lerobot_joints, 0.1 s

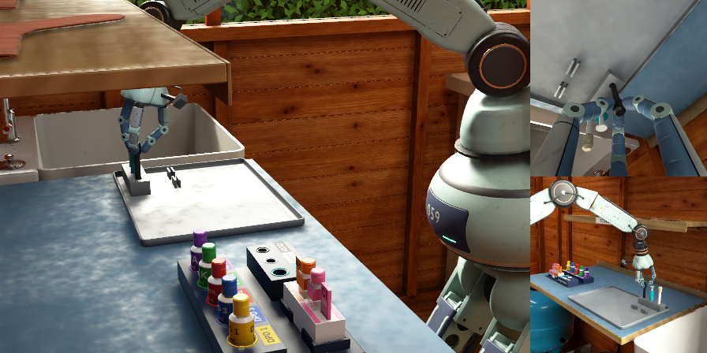R joints 26 45 68 12 49 -40, 611 -272 105, 23 0 -97, 96 14 23, 13, tips 0 -15 146, 13 7 146, -12 7 146. Torso joints 286. Base. Camera 778 1164 512, -27 -91 -32, -96 29 -1
{"j1.pos": 25.8, "j2.pos": 44.9, "j3.pos": 68.3, "j4.pos": 11.7, "j5.pos": 48.7, "j6.pos": -39.9, "grip.pos": 9, "thumb_x.pos": 0.0, "thumb_y.pos": -15.1, "thumb_z.pos": 146.0, "index_x.pos": 12.9, "index_y.pos": 7.2, "index_z.pos": 146.0, "middle_x.pos": -12.4, "middle_y.pos": 6.8, "middle_z.pos": 146.2, "t1.pos": 286.4, "forward.pos": 0.0, "left.pos": 0.0, "turn_left.pos": 0.0}

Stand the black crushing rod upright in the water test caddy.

{"j1.pos": 25.7, "j2.pos": 42.9, "j3.pos": 67.6, "j4.pos": 11.2, "j5.pos": 51.3, "j6.pos": -39.1, "grip.pos": 0, "thumb_x.pos": 0.0, "thumb_y.pos": -7.8, "thumb_z.pos": 142.7, "index_x.pos": 3.0, "index_y.pos": 2.2, "index_z.pos": 140.1, "middle_x.pos": -1.7, "middle_y.pos": 1.0, "middle_z.pos": 140.4, "t1.pos": 286.5, "forward.pos": 0.0, "left.pos": -0.1, "turn_left.pos": 0.0}
